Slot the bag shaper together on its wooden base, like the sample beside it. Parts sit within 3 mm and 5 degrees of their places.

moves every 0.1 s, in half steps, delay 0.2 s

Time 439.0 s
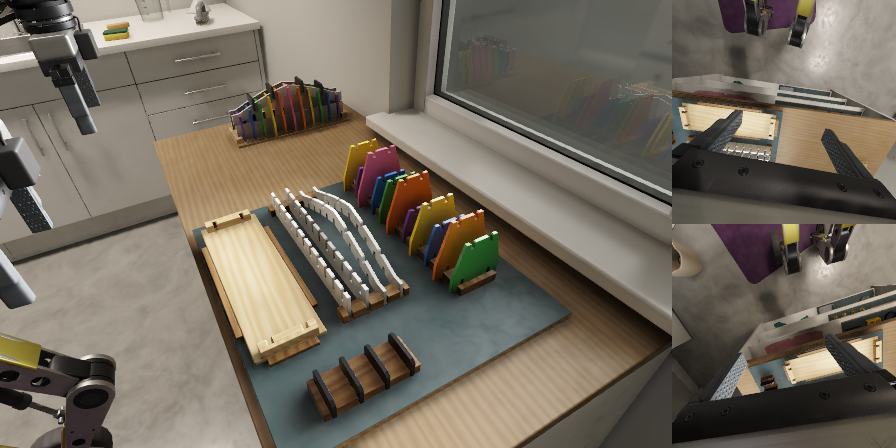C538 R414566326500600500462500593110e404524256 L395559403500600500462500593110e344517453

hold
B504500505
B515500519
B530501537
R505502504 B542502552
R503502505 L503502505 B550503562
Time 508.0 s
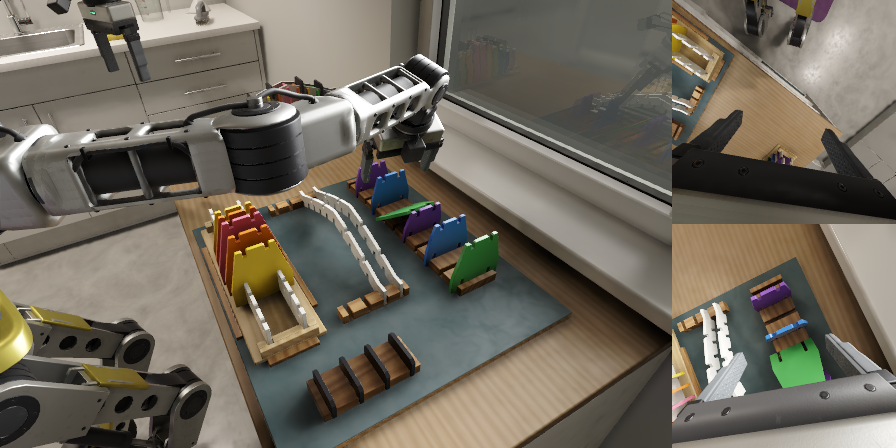C538 R519601417488592538595500531110e474547346 L388559457500600500421500562110e319517475

R507544489499488498500
R504536495
R502520499
hold
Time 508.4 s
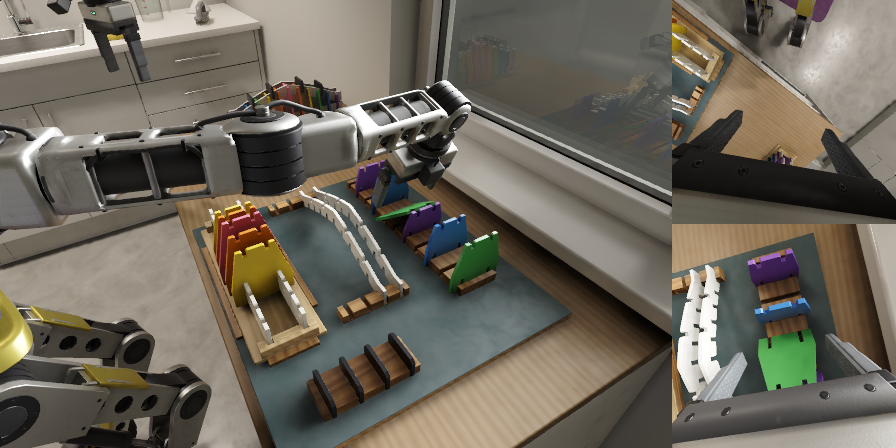C538 R522610413482592535589500546110e473552353 L388559457500600500421500562110e319517475

hold
hold
R501506497
R501514497498500501500
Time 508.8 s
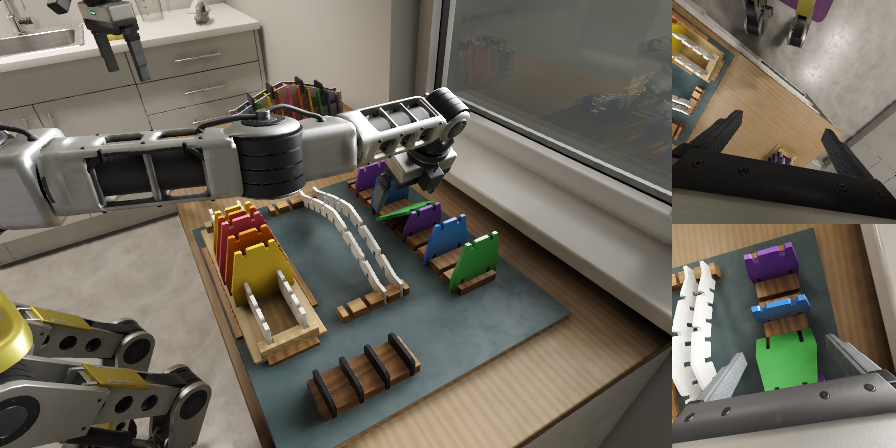C538 R522612413482592535589500546110e473553353 L388559457500600500421500562110e319517475

R499524498
R498530501
R500526500
R501518502
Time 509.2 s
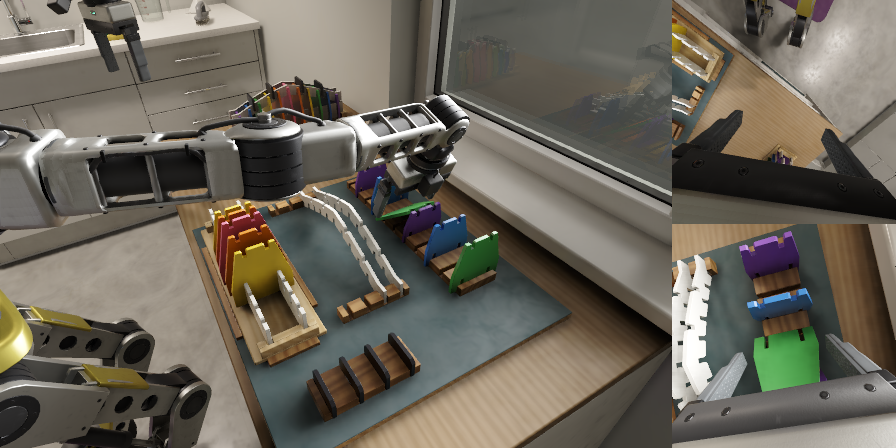C538 R522616412482592534589501546110e472555354 L388559457500600500421500562110e319517475

R501512502
R500508500
hold
hold
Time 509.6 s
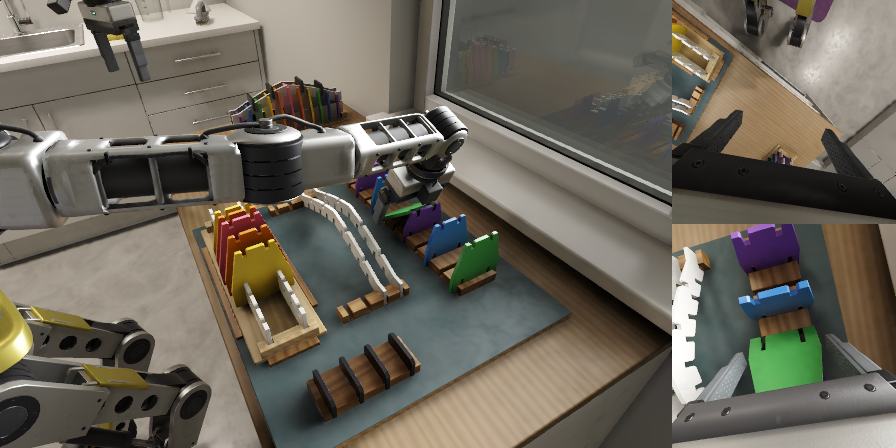C538 R522619413482592534589500546110e472557355 L388559457500600500421500562110e319517475

R500500500500500500460
R500500500500500500460
R500500500500500500460
R500500500500500500490
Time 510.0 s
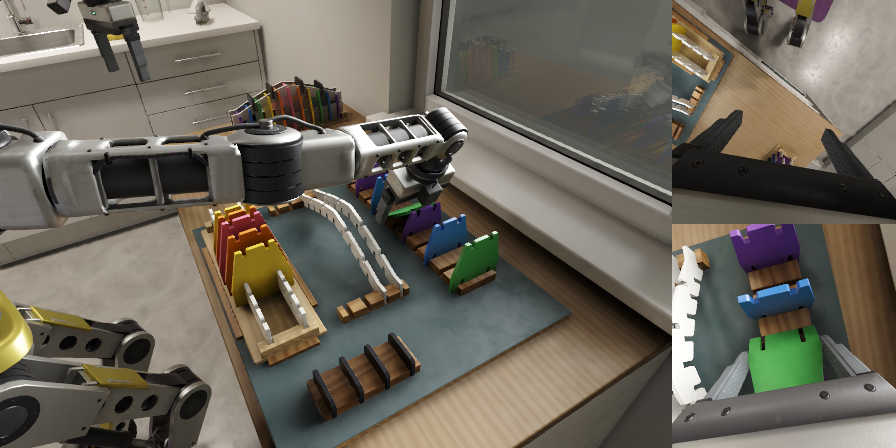C538 R522620413482592534589500546096e472557355 L388559457500600500421500562110e319517475

R500500500500500500490
R500500500500500500490
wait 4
R500492500
R500484500
R500472500
R500462500
R497450499
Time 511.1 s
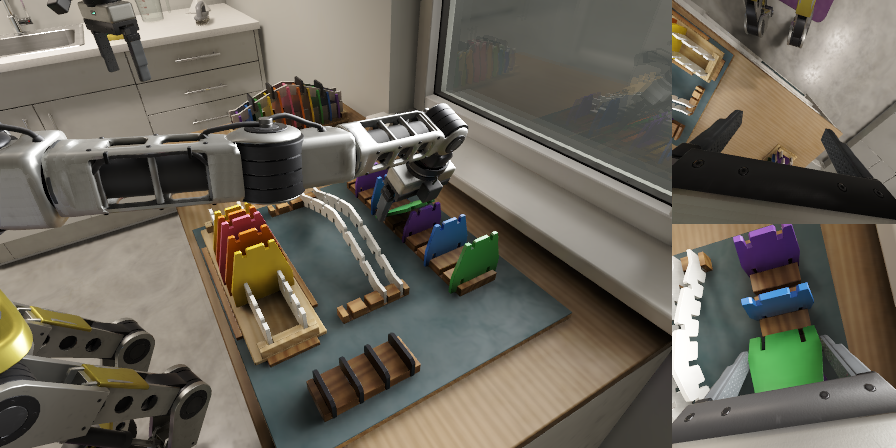C538 R522617413482592534589501546096e472556355 L388559457500600500421500562110e319517475

R489444497497500499500
R471436494491500496500e504452454
R451432491484500493500
R429442488481500490500
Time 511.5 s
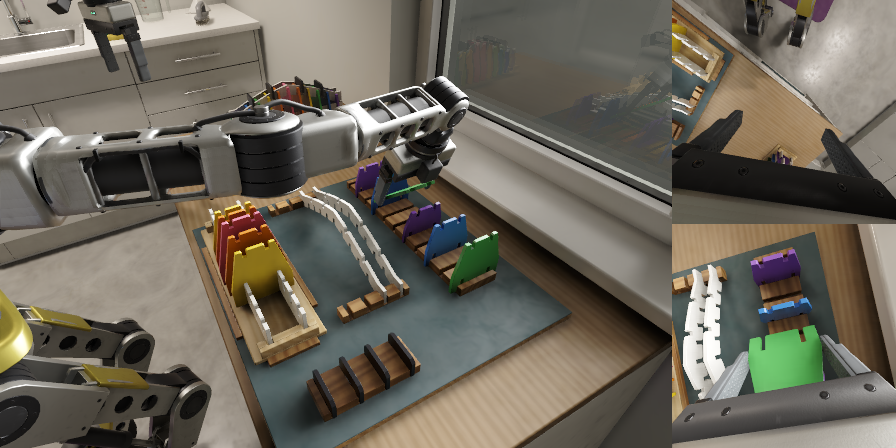C538 R520607412483593533589500546096e473551351 L388559457500600500421500562110e319517475

R411462486475498489500
R401474483470498487500
R393476483469500486500
R392474484468500484500
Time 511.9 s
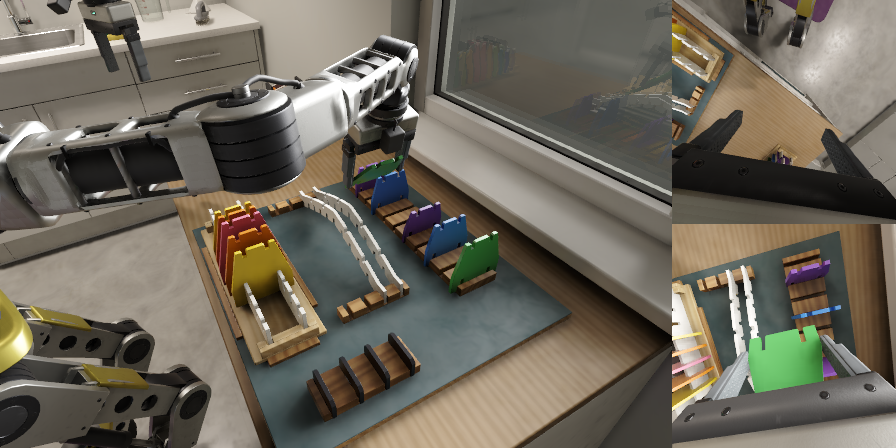C538 R504596409491598517589500546096e473541338 L388559457500600500421500562110e319517475

R392476481466500485500
R392474481467500487500
R392474481467500487500e492462539
R392478484466500485500
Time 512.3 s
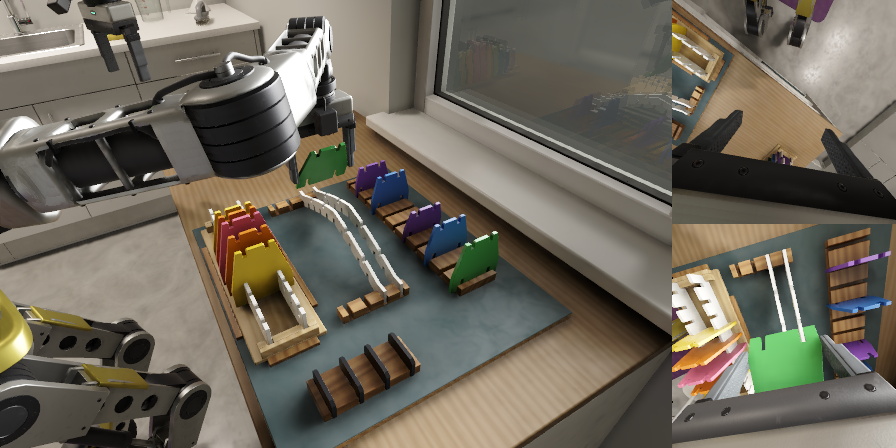C538 R481590405503600494589500545096e472535336 L388559457500600500421500562110e319517475

R392488484466498485500
R393506483467498487500
R396528483469500486500
R414552487475500489500
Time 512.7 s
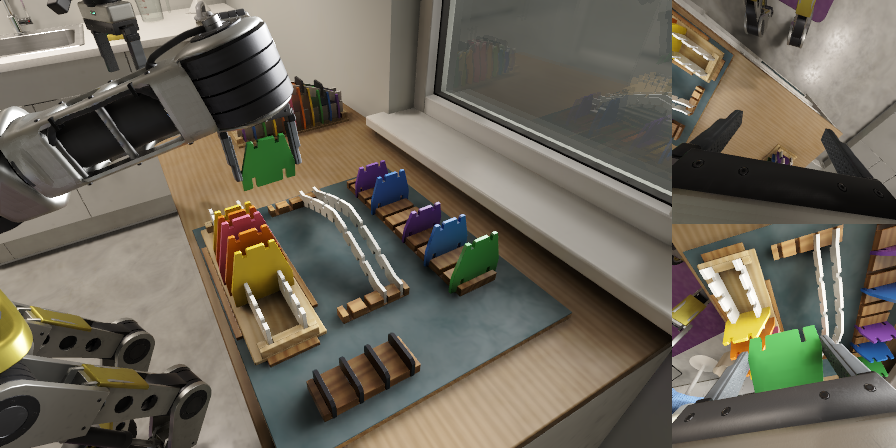C538 R459587401515595471589500546096e470528346 L388559457500600500421500562110e319517475

R439574491482500492500e486522572
R467574494489502497500e493528548
R487554498e498524524
R497530502e501512509
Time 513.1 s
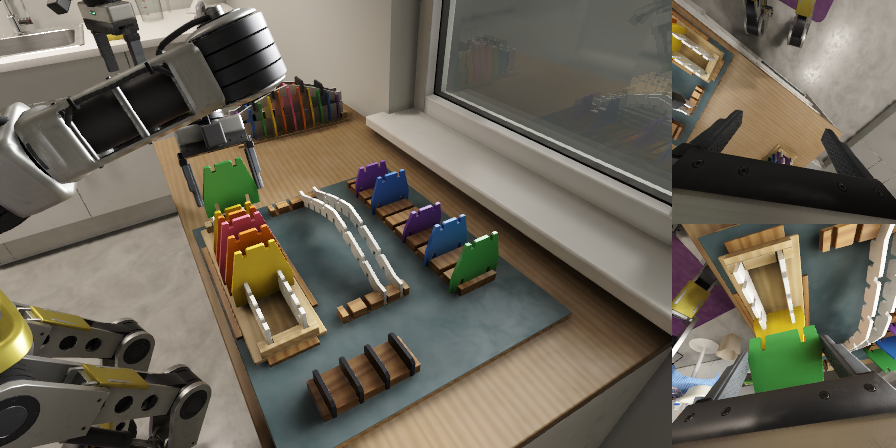C538 R443599398523587455589500546096e467529363 L388560457500600500421500562110e319517475

R500512500
hold
R500500500
hold
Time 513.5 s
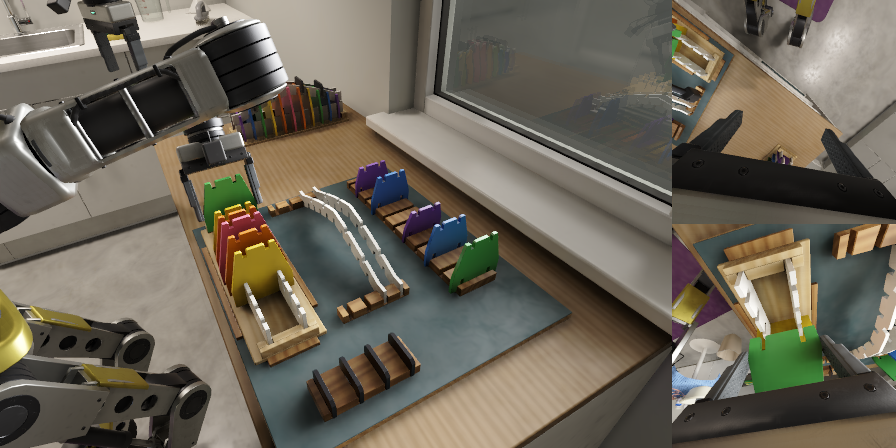C538 R442605398522586455589501545096e467532367 L388559457500600500421500562110e319517475

hold
R499502503499500498500
R500506504496500498500
R501512502
R500518500
R499528498
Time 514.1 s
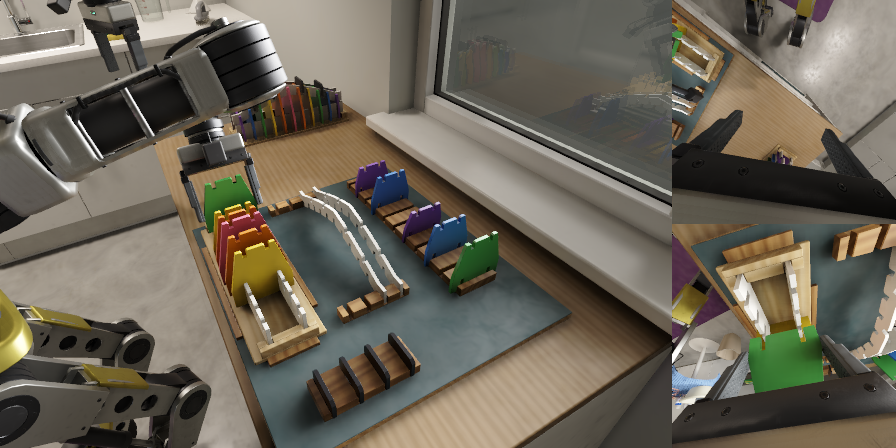C538 R442606399523586454589500545096e466533368 L388559457500600500421500562110e319517476

R500536500
R500540500
R498540501
R498532501
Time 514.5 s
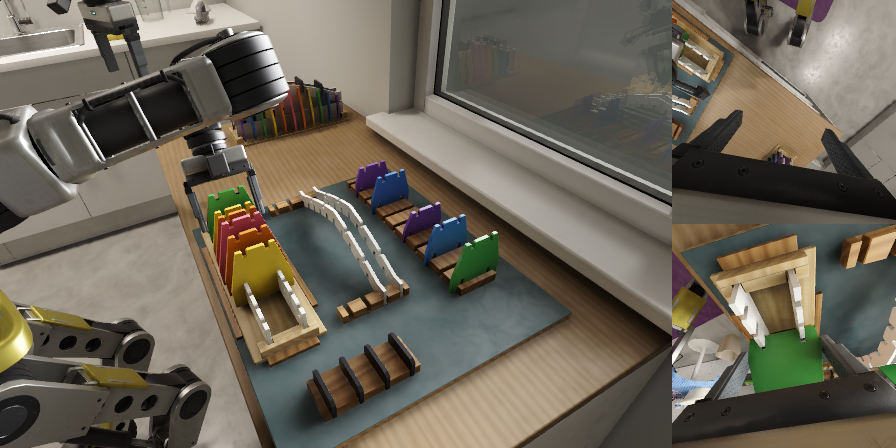C538 R442612399523585453589500545096e466536370 L388559457500600500421500562110e319517476

R499522503
hold
hold
hold
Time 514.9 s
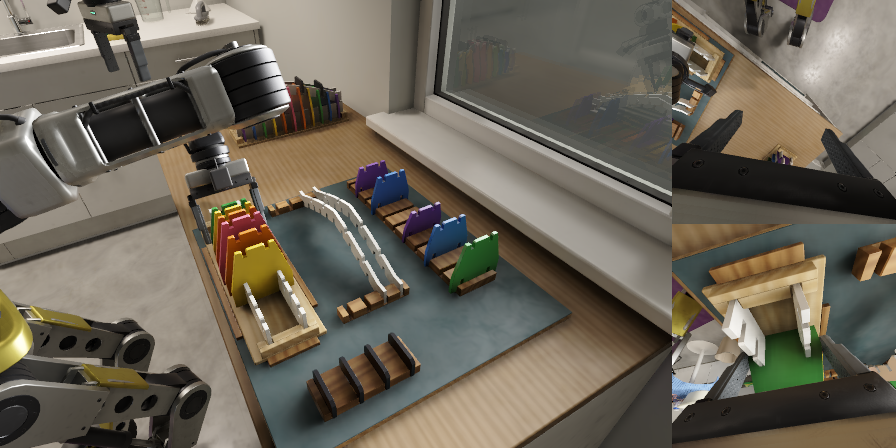C538 R442618399523585453589500545096e466540371 L388559457500600500421500562110e319517476

R500504500501500502514
hold
R500502500
hold
R500490500
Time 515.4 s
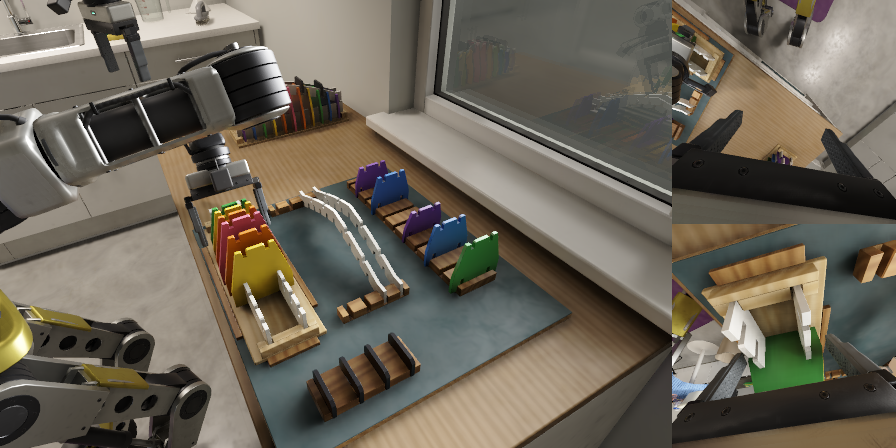C538 R442619399523586454589501545110e466540371 L388560457500600500421500562110e319517476

R500478500
R500454500
R500428500
R500410500
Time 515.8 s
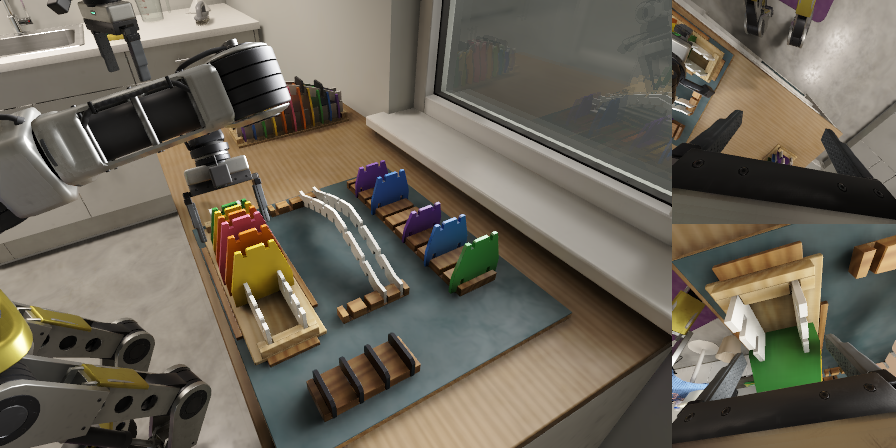C538 R442615399523586454589501545110e466539371 L388559457500600500421500562110e319517476

R500402500e493442479
R500402500e483426482
R500410500e478428485
R500436500e481448488
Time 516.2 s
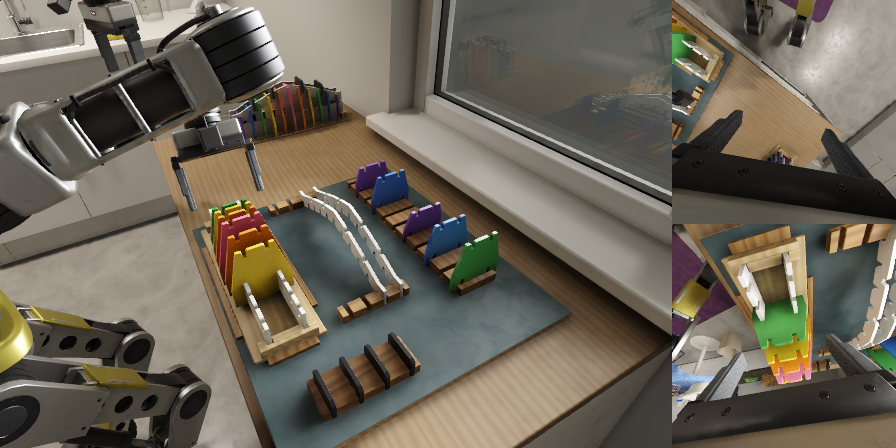C538 R442596399523586454589501545110e466529366 L388560457500600500421500562110e319517476

R500470500
hold
hold
hold
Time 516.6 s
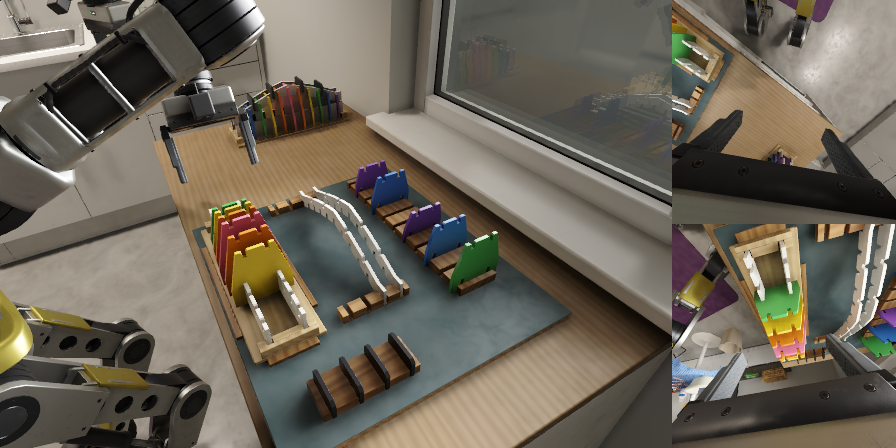C538 R442584399523586454589501545110e463518363 L388559457500600500421500562110e319517475

hold
hold
R501502502
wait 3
B499500495
